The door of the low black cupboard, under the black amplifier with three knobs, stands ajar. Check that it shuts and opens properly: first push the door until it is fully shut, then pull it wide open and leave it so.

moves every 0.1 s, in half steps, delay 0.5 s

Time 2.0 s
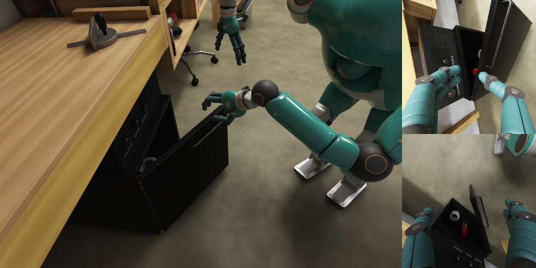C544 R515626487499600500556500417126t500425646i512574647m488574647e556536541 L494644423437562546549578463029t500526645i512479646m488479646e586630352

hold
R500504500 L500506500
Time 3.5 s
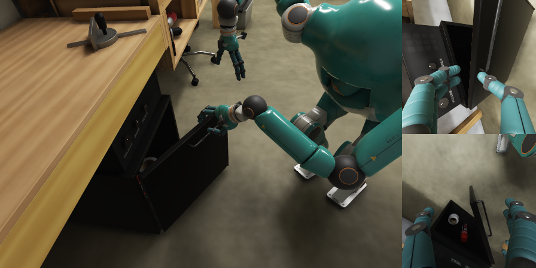C544 R515645487500600500556500417126t500425646i512574647m488574647e555561544 L491664425436563544548577459031t500525646i512476647m488476647e583654357

R494534497e493532493 L500536500e498544502
R496530497e495530495 L502536500e500542504
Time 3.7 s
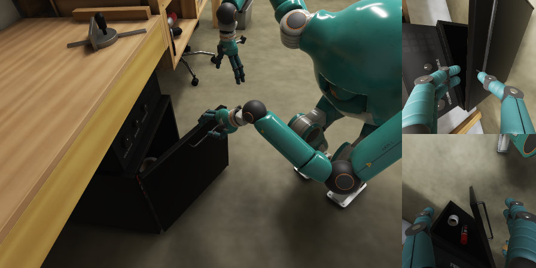C544 R514650486501600501556500417126t500425646i512574647m488574647e554567544 L491668425436563544548577459031t500525646i512476647m488476647e582660357

R498522498e498528496 L500530500e501538506
R500512500e502522500 L500520502498500502500e501530508
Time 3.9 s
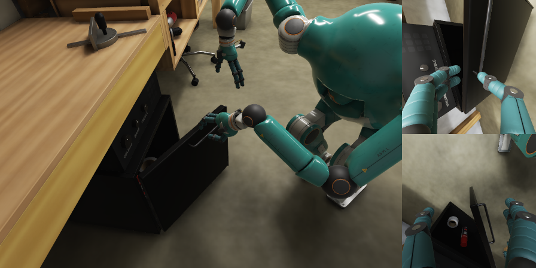C544 R514654486502600501556500417126t500425646i512574647m488574647e553572543 L491672425436563544548578459031t500525646i512476647m488476647e581665357

R500504500e502510500 L500510502e501516506
L500502500500500500500e500506504
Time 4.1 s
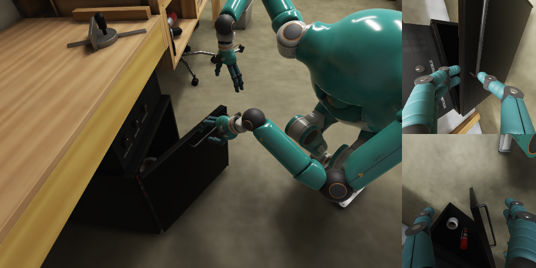C544 R513658486502600501556500417126t500425646i512574647m488574647e553575543 L491676425436563544548578459031t500525646i512476647m488476647e581670357

hold
hold
